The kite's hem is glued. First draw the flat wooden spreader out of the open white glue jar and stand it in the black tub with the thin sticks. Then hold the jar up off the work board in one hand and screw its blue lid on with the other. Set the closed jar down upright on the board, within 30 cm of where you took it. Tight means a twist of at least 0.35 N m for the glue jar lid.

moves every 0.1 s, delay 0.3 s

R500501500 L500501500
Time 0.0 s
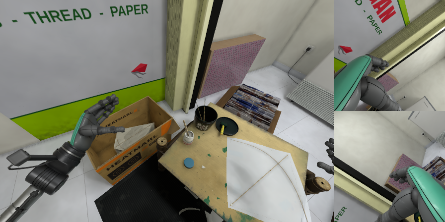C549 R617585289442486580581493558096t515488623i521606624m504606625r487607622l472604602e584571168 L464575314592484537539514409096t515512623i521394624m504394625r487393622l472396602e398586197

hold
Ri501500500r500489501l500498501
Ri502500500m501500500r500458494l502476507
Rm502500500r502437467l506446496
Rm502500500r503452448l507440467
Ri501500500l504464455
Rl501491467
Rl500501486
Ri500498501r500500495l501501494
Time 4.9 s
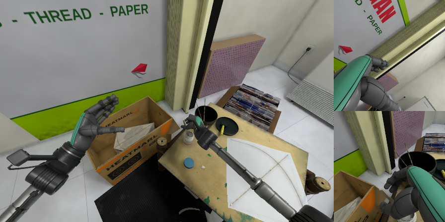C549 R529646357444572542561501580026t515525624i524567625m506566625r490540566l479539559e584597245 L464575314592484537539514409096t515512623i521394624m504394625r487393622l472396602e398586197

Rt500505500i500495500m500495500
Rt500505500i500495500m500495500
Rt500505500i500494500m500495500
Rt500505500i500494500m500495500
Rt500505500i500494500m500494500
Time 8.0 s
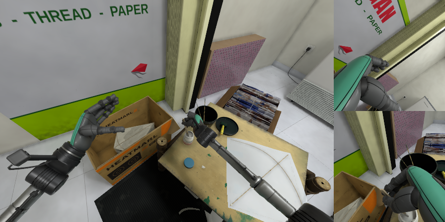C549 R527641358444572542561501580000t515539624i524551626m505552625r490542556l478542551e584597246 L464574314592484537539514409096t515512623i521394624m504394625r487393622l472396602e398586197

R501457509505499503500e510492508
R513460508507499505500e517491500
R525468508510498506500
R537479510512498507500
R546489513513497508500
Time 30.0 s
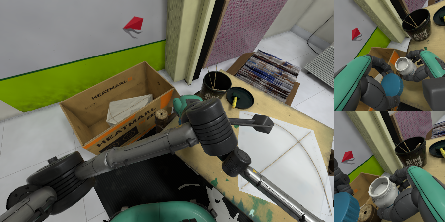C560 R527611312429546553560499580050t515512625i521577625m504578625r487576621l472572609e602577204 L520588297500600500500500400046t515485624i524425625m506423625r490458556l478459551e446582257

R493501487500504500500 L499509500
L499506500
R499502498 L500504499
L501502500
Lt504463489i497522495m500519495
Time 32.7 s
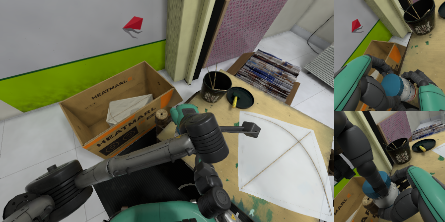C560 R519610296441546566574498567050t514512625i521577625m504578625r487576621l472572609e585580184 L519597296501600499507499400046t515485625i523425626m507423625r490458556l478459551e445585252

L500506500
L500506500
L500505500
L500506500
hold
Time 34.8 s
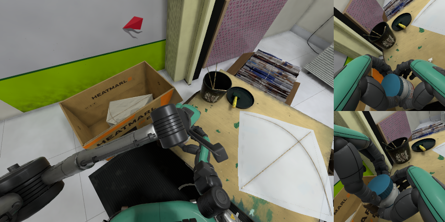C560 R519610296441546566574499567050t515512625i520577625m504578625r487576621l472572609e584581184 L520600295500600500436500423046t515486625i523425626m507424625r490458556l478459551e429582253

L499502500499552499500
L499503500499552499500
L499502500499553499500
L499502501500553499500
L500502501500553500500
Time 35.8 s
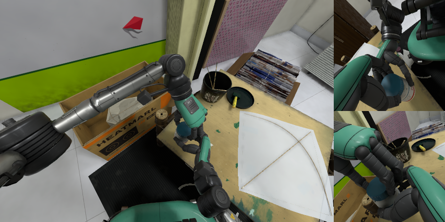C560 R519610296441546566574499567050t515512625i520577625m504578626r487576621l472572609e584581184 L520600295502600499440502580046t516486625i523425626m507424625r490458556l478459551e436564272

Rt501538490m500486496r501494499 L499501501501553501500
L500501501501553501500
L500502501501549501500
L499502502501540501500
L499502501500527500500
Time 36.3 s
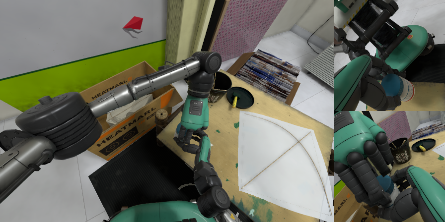C560 R519610296441546566574498567050t515512625i520577625m503578626r488576621l472572609e584581184 L519601294502600499526501597046t515485625i523425626m507423625r490458556l478459551e455554277

L500501501500514500500
hold
hold
R501500500499492500500 L500502500e501494501
R502500501499484500500 Le500494502
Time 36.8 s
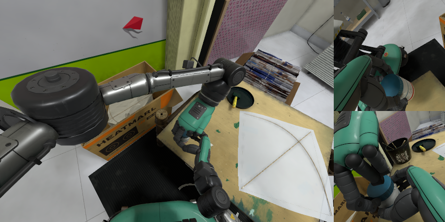C560 R519610296441546566574498567050t515512625i520577625m503578626r488576621l472572609e584581184 L519601295502600498569500572046t514485624i523425626m507423625r490458556l478459551e463543280

R503500502500480500500
R502501502500480500500
R502499502500480500500
R502500502500480500500e539476534
R502500502500481500500
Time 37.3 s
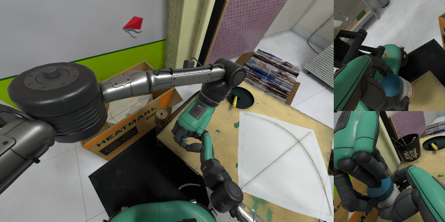C560 R519610296429547553559498581050t514512625i520577625m503578625r488576621l472572609e594577189 L519601295501600499569500572046t514485624i523425626m507423625r490458556l478459551e463541280

R502500502500482500500
R501500501499483500500
R501500502500483500500
R501500502500483500500
R501500502500483500500
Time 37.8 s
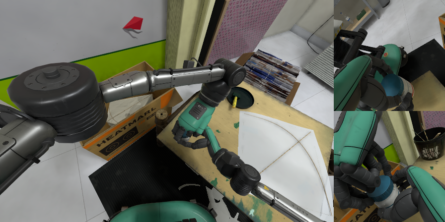C560 R519610297416547527530498595050t515512625i520577625m503578625r488575621l472572609e611568204 L519601295501600499569500572046t517486625i523425626m506424625r490458556l478459551e463541280

R501499501499483500500 Lt496462488i499521494m501516495
R501499501499483500500t498538489
R501500501500488500500 Lt493462488
R501500500
R500500499500498501500
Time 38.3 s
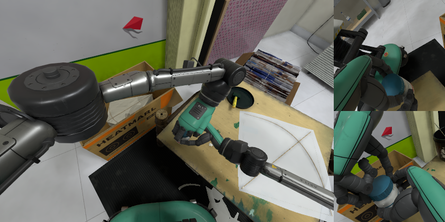C560 R519610297412547503503499600050t517512625i520577625m503577625r488575621l472572609e618559217 L519601295501600499569500573045t520486625i522425626m506425625r490458556l478459551e463541280

Lt491462489
R500500499
Rt497538490m502487497r501496500 Lt495480496i500511498m500508498
Lt501500500i500500501m500501500
Lt500501500i500499500m500499500
Lt499501500i500499500m501498500
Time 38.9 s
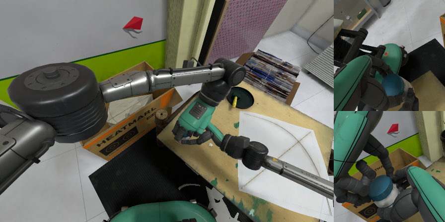C560 R519610297412547498497498600050t517512625i520577625m503577625r488574621l472572609e620557222 L519601295502600499568500573045t520486624i523425625m506425625r490458556l478459551e463541280

Lt499501500i500498500m501498500
Lt500502500i500497500m500498500
Lt498506500i500492500m500492500r500500503l500500502
Lt496507500i501491500m500488500r500501504l500501503
Lt496505500m500493500r500503504l501502506
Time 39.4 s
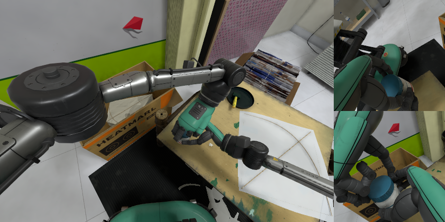C560 R519610297412547497496499600050t513512625i521577625m504578626r488576622l472572609e620556222 L519601295501600499569500572050t520488624i523423626m506422625r490458556l478459551e463541280

Lt496504500r500501505l500501503
Lt496503499m500501500r500501504
Rt503538490i500479496m500486496 Lr500499503l500500502
L500498500r500500502
L500493500t498503500r500500502
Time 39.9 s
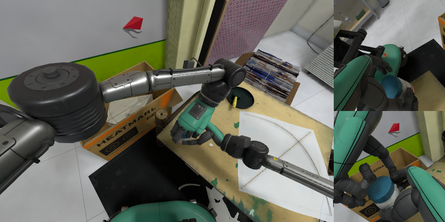C560 R519610297412547497495499600050t512512624i521577625m504578626r488577622l472572609e620556222 L519601295501600499569500572065t517493625i524413626m506412625r490460562l478460556e463541280

L499486500l501500502e497488504
Rt504539490 L497480499e494481506
R503501502500501500500 L490478499t501499500e487479507
R506502507500504500500 L483479498t502498500e479482507
R513504516500508500500t505539490 L476483498l500501500e473486506
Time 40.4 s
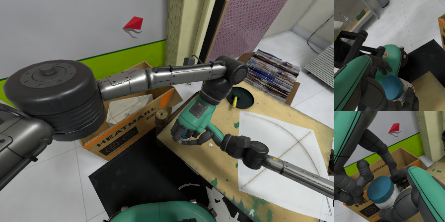C560 R519610296412547497495499600050t512512624i521576626m504578626r488576622l472572609e620556222 L519598295502600499570500572067t513496624i524413626m506412625r490460566l478460558e463539281

R520506525500512500500 L472486497e470489505
R525508532500515500500 L471487498e469486504
R527510535499517500500 L472488497e471482503
R526514534500516500500 L476490498e477481502
R524519531500513500500 L482493499e484483500
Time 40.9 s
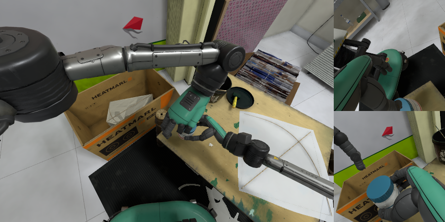C560 R524611303412546505505499600050t514511625i521576626m504578625r488576622l472572609e619558220 L510588294502600500570499572066t515494624i524413626m506412625r490460566l479461559e452531284

R520526526500510500500 L490497499e492489500
R517530522500508500500
R512531516500506500500 L499501500
R508526510
R504519505500502500500
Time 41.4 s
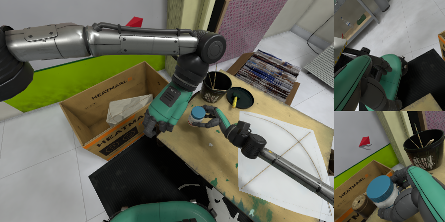C560 R536619320415546526529499596050t515511625i521576626m504577625r488576622l472572609e613567218 L499584294501600500570499572066t515494624i524413626m506412625r490460566l479461559e441523285

R501513501
R500507500
R500503499
hold
hold
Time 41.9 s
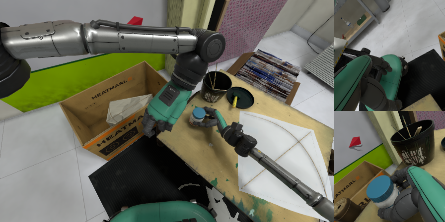C560 R540630325416546530534500594050t515511625i521576626m504577625r488576622l472572609e605576218 L499583294501600499570500572066t515494624i524413626m506412625r490460566l479461559e441523285

hold
R500502500
R500503500
R500505500
R500506500t504539490i499479495r500494499
R500500500
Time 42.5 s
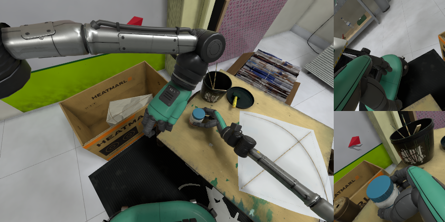C560 R540631325417546531534500594050t515511625i521576626m504577625r488576622l472572609e605577217 L499584294501600499570500572066t515494624i524413626m506412625r490460566l479461559e441523285

hold
hold
hold
hold
hold
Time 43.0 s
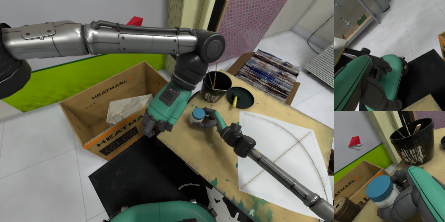C560 R540631325417546531534500594050t516511625i521576625m504577625r488574622l472572609e604577217 L499584294501600499570500572066t515494624i524413626m506412625r490460566l479461559e441523285

Rt501530494i500484497m501490497r500496499
Rt500511499i500495499m500497499r500499500
Rt500499500i500501500m500501500r500501500l500501500
Rt500499500i500501500m500501500r500501500l500502500
Rt500499500i500502500m500502500r500502500l500503500
Rt501499500i500502500m500502500r500503500l500503500
Rt501496499i500505500m500505500r500507500l500507500
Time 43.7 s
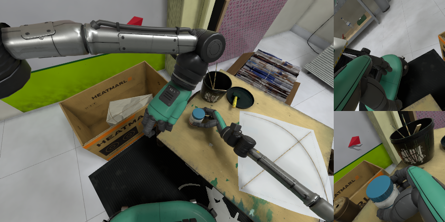C560 R540631325417546531534500594054t516509625i521578625m504578625r488575622l472573609e604577217 L499584294501600499570500572066t515494624i524413626m506412625r490460566l479461559e441523285

Rt500493499i500510500m500510500r500511500l500516500
Rt499491500i500514500m500514500r500515500l500517498
Rt499495500i500509500m500509500
Rl501504498
Rt500501500r500501500
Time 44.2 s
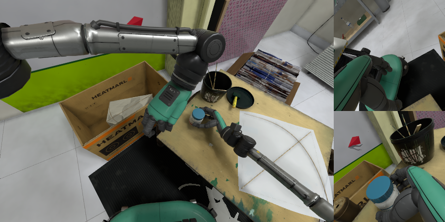C560 R540631325417546531534500594069t516503624i521587626m504587625r488586622l471588610e605577217 L499584294501600499570500572066t515494624i524413626m506412625r490460566l479461559e441523285

hold
R503500498
R508499497
R515497494
R521494493
R523488490
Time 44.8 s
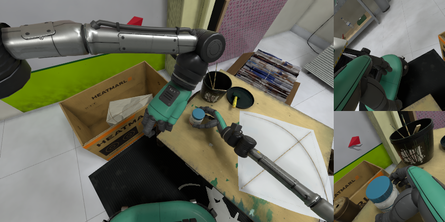C560 R541631324417546531534500594078t515500624i521593626m504593625r488594622l473591608e605577217 L499584294501600499570500572066t515494624i524413626m506412625r490460566l479461559e441523285

R523481488
R520472485
R518465483
R515462483
R512464485
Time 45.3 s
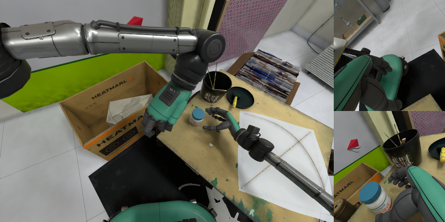C560 R551625320417546531534500594078t515500624i521593626m504593625r488594622l473591608e610570212 L499584294501600499570500572066t515494624i524413626m506412625r490460566l479461559e441523285

R508472489
R505481492
hold
R501498499
hold
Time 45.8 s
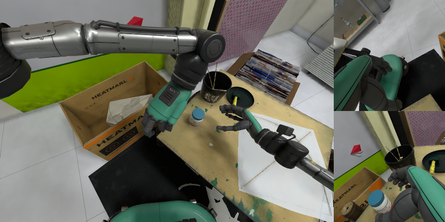C560 R558608312417546531534500594078t515500624i521593626m504593625r488594622l473591608e619554204 L499584294501600499570500572066t515494624i524413626m506412625r490460566l479461559e441523285

hold
hold
hold
hold
hold
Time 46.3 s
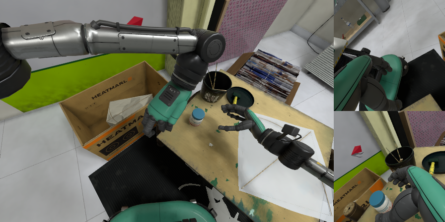C560 R558607312417546531534500594078t515500624i521593626m504593625r488594622l473591608e620552203 L499584294501600499570500572066t515494624i524413626m506412625r490460566l479461559e441523285

hold
hold
hold
hold
hold
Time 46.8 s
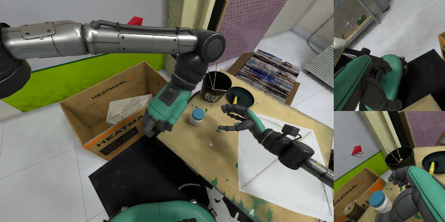C560 R558607312417546530534500594078t515500624i521593626m504593625r488594622l473591608e620553203 L499584294501600499570500572066t515494624i524413626m506412625r490460566l479461559e441523285

done
